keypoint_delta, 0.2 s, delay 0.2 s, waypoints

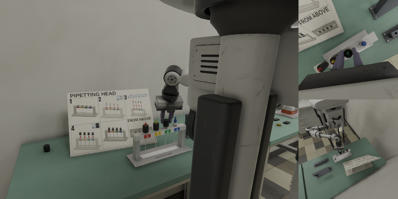R 78 284 769, -6 94 34, 98 0 18, 25. Base. Camera 449, 0 24 97, 100 -1 0

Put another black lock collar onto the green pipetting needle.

R500505500508500501492500499 B500501500
